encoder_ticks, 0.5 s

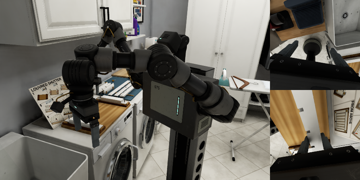R joints -2 144 -65 119 -14 26 -103, 187 -647 151, 0 0 -100, 46 -89 0, 40. L joints 132 -16 -147 46 -75 75 139, 605 59 335, 0 0 -100, 0 -100 0, 110. Torso joints 691. Base. Camera 825 552 692, -61 -70 -37, -75 66 0
2027,3692,1307,3406,1892,2348,878,40,3554,1864,379,2569,1192,2902,3633,110,691,0,0,2048

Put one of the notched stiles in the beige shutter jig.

2031,3642,1373,3378,1825,2337,892,31,3553,1862,375,2567,1195,2906,3634,110,691,0,0,2048
